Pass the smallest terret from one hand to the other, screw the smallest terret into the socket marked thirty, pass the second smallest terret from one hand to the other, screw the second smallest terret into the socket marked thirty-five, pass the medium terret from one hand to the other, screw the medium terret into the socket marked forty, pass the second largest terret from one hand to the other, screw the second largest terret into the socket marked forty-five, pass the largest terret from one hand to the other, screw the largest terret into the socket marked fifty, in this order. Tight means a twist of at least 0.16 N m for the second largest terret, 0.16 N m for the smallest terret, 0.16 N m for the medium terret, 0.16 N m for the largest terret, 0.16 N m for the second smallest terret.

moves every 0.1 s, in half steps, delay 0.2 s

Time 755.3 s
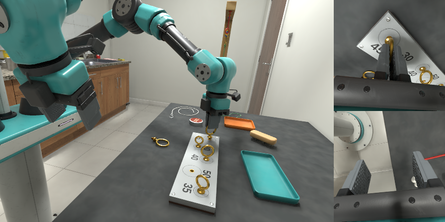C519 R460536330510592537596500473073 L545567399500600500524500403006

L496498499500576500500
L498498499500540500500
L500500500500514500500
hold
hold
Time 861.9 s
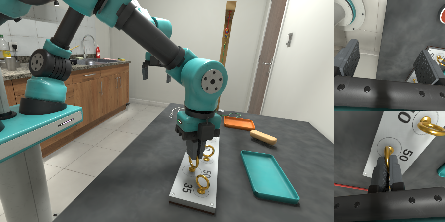C519 R523565351500600500597500524006 L493536445500600500596500473094

R500500500499604502500
R502500501499604502500
R502500501500606500500
R502500501500604500500
R502500501499604502500
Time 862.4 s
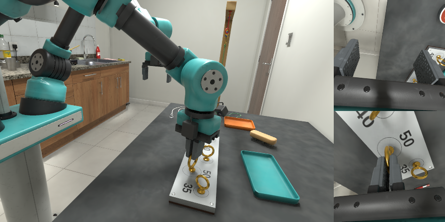C519 R523565352500600500573500432006 L493536445500600500596500473094

R502500501499606502500
R503500499499604502500
R503500499499606502500
R503500499499606502500
R503500499499604502500
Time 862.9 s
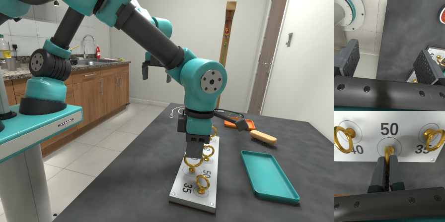C519 R523565352501600500482500402006 L493536445500600500596500473094

R503500499499604502500
R503500499500606500500
R503500499500604500500
R501500498500604500500
R501498498500604500500
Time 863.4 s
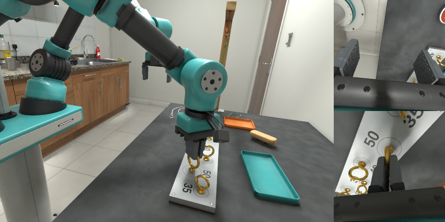C519 R523565352500600500408500462006 L493536445500600500596500473094

R501498498500604500500
R501498498500604500500
R501498498500606500500
R501498498500604500522
R501498498500578500500
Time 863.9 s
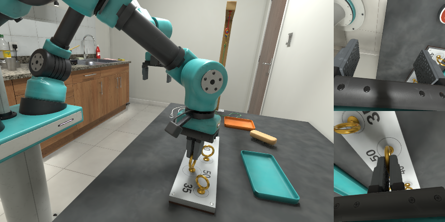C519 R524565352500600500418500557006 L493536445500600500596500473094

R501498498500540500500
R500500500
R500502500500502500500
hold
hold
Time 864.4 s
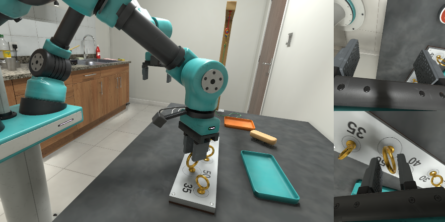C519 R524565351500600500453500588028 L493536445500600500596500473094

R498500499500492500526
R500500500500456500500
R500498500500416500500
R499500502500398500500
R500500500500398500500
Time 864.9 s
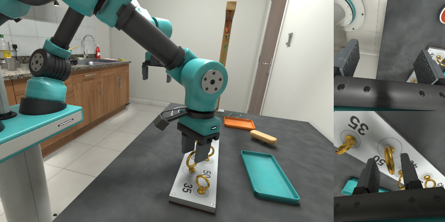C519 R524565351500600500434500575042 L493536445500600500596500473094

R500500500500398500500
R500500500500394500500
R500500500500396500500
R500500500500398500500
R500500500500396500500
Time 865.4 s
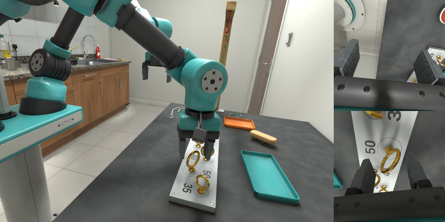C519 R523565352500600500401500486054 L493536445500600500596500473094

R500500500500394500500
R500500500502394501500
R500500500502396501500
R500500500500396500500
R500500500500398500500
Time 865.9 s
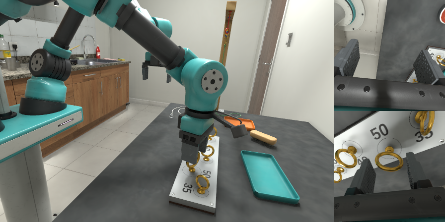C519 R524565352500600500459500409054 L493536445500600500596500473094

R500500500500396500500
R500500500500396500500
R500500500500396500500
R500500500500394500500
R500500500500396500500
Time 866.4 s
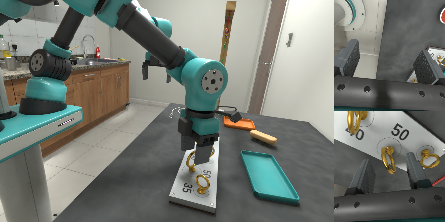C519 R523565352500600500553500415054 L493536445500600500596500473094

R500500500501396498500
R500500500501398498500
R500500500500396500500
R500500500500396500500
R500500500500396500500
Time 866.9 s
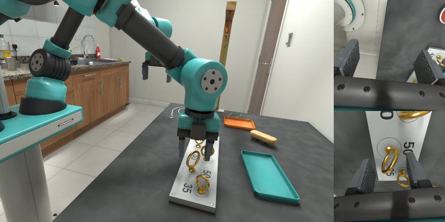C519 R523565352500600500600500499054 L493536445500600500596500473094

R500500500500396500500
R500500500500396500500
R500500500500398500500
R500500500500394500500
R500500500502396501460
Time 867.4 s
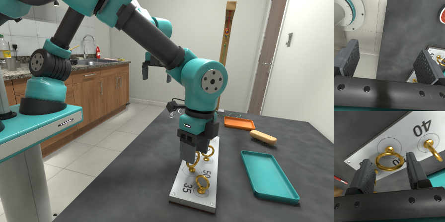C519 R523565352500600499555500583054 L493536445500600500596500473094

R500500500502422501460
R500502500500460500460
R500502500500488500460
R500502500500496500464
hold
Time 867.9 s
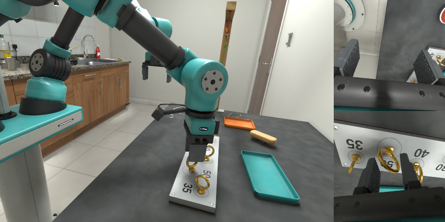C519 R523565352500600500491500600032 L493536445500600500596500473094

hold
hold
hold
R500500500500546500500
R500500500500590500500
